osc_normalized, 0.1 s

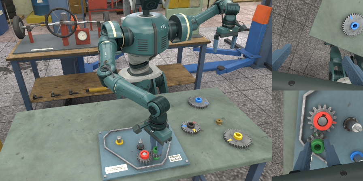R 623 -219 912, 0 0 -100, -97 -24 0, 27. L 279 362 1128, 0 0 -100, 0 -100 0, 110. Base. Camera 1183 -526 1572, -79 32 -52, 38 93 -1

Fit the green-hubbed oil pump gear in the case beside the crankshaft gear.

[0.001, 0.000, -0.016, 0.000, 0.000, 0.000, 1.00, 0.000, 0.000, 0.000, 0.000, 0.000, 0.000, -1.00, 0.000, 0.000, 0.000]
